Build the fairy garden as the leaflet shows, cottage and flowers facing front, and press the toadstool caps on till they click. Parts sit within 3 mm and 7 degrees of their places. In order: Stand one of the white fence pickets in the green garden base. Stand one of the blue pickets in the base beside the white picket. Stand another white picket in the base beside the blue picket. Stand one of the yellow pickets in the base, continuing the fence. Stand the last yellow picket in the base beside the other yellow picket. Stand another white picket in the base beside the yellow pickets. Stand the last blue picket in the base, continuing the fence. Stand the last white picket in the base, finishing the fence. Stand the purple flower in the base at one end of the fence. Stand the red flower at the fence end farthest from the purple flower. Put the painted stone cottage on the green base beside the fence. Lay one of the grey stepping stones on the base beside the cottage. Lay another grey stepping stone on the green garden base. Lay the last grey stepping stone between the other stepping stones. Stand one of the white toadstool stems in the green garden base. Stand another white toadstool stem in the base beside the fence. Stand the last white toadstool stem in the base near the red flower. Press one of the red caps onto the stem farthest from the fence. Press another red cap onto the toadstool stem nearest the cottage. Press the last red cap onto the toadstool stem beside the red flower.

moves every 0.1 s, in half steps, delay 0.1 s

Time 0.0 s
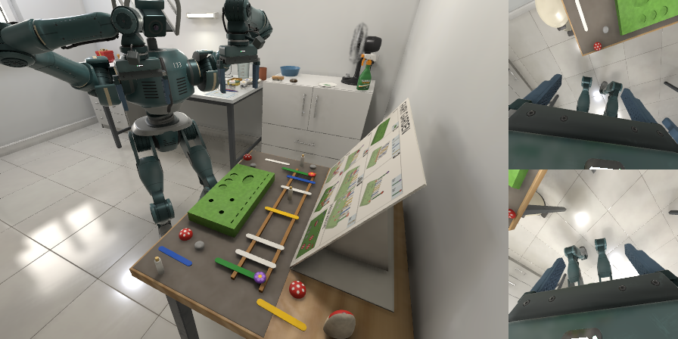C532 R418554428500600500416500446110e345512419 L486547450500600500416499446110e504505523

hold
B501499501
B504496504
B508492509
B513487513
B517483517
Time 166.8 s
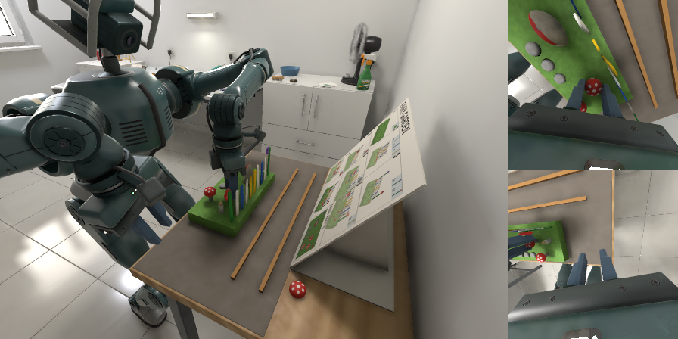C532 R457576323520596518470523407024e376540293 L483592371500600499533499406030e501528444

hold
hold
L500500500500500500500
hold
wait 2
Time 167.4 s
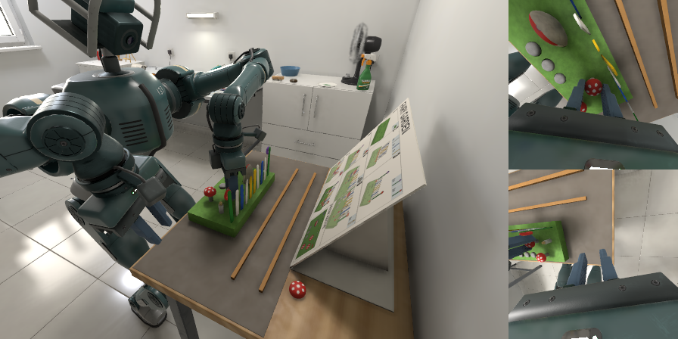C532 R457576323520596518470523407024e376540293 L483592371500600498533498406030e501528444

L499500502500500500510
L499500502500500500509
hold
hold
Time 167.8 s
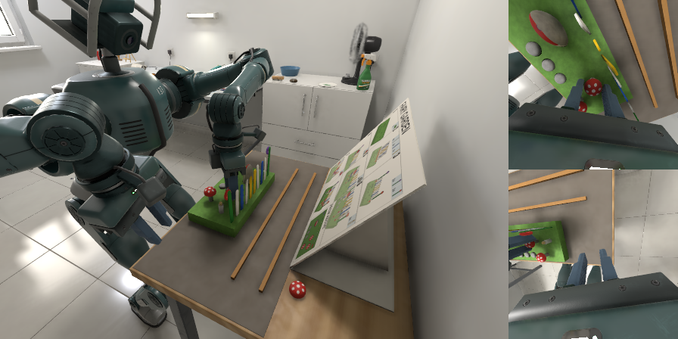C532 R457576323520596518470523407024e376540293 L483592371500600498533498406039e501528445

hold
hold
R516504499503510502519 L502494501503500500500
R535510495507522507500 L502488504503502500485
R567520491511542513500 L507476515500506500500
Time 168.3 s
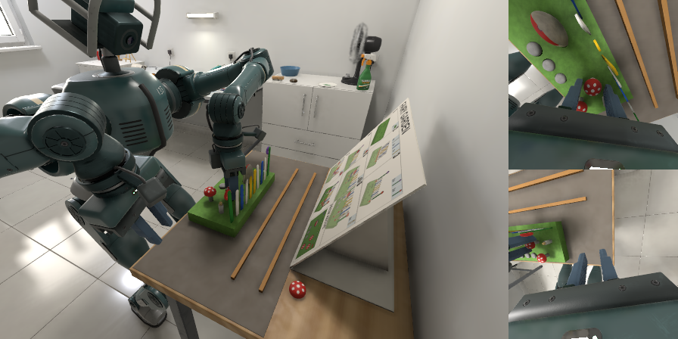C532 R459576323520596518468524408024e377539293 L483591371500600499533499406039e501527444

R594528488514560518500 L516466529497510500500
R607532488515568520500 L527464551494520501500
R608532486514568522500e609482523 L533470570493528500500
R609532484514570522500 L541474588491534499500
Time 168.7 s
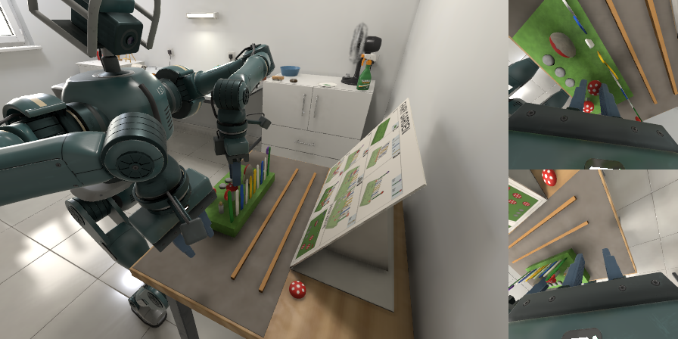C532 R477582321515597521432525431039e395537294 L486585377500600497524497403024e503525452

R609530484513570524500 L545474596490536497500
R606532485511570523500 L545476598490538497500
R602532487509568521500 L544480597490536497500e496518623
R587530488506558519500 L541486588492534497500e488518610
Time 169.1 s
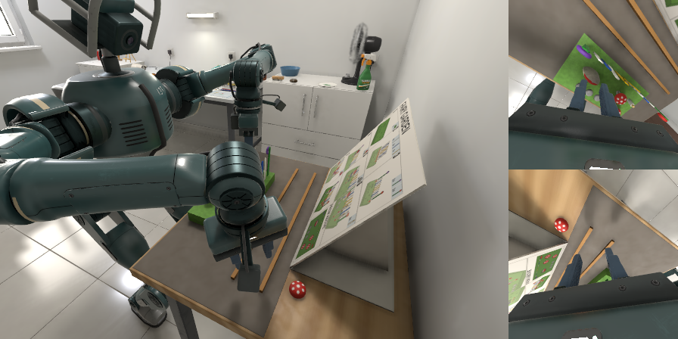C532 R500589318509597523404514477043e420536304 L496579398500599489498489401024e506528478

R572528492506546516500 L536490580492532497500
R557524492504536512500 L536494577492530497500
R538520495503524507500 L540496585492532494500
R518514498500512503500 L541494591490534493500
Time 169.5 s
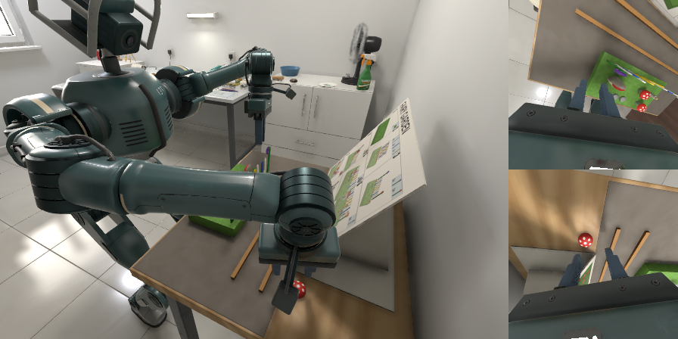C532 R516595316505597525401501513043e440542319 L504577416499598482473482405024e502533501

R507508497 L538494591490534493500
R503502500500502500500 L534496580492530494500
L525498557493522495500
L516500533497512498500
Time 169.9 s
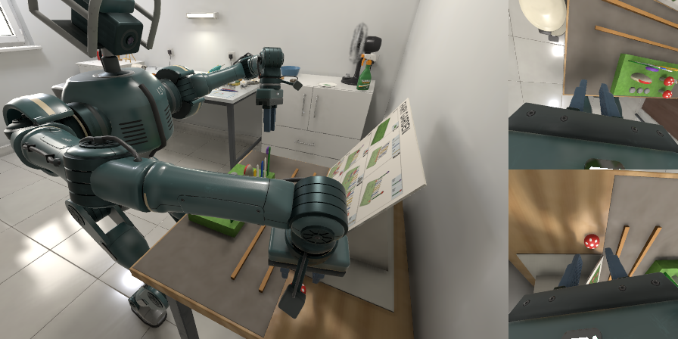C532 R518597316505597525402500519043e444544323 L512576435499597474451477416024e493541519

L508500513
L502500501500502500500
hold
L500500500
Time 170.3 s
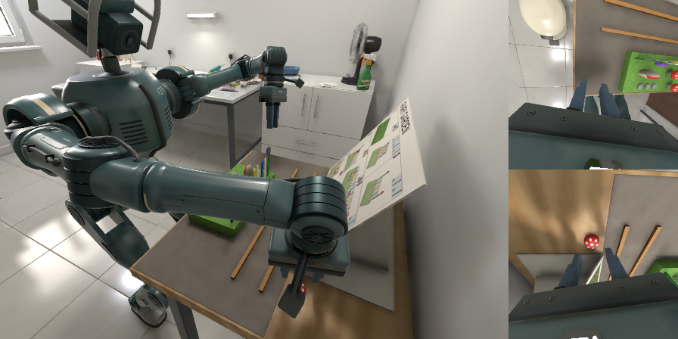C532 R519597316505597526402500519043e444544323 L514575439498596473446476420024e491543523

hold
R500502500 L500500500
R500512500
R498524499
R498534499
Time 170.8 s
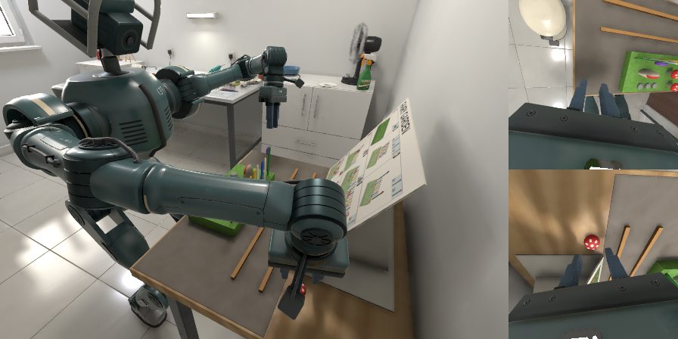C532 R518599316505597526402500519043e444545322 L514575439498596473445476420024e491543523

R500534500
R500526500
R500516500
hold
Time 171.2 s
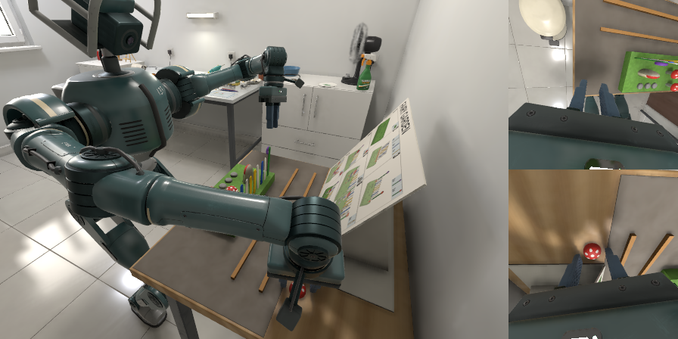C532 R518605316505597526402500519043e443548322 L514575439498596473445476420024e491543523

hold
R500502500500500500460
R500502500500500500460
R500502500500500500460
R501502498500500500466
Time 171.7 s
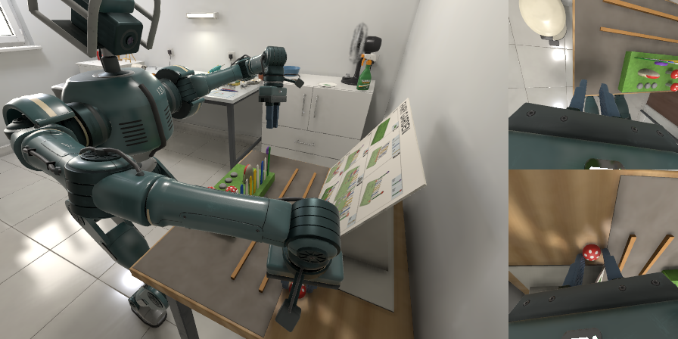C532 R518605316504597526402499519030e443548321 L514575439499596473445476420024e491543523

hold
hold
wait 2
R499492502
R495484504
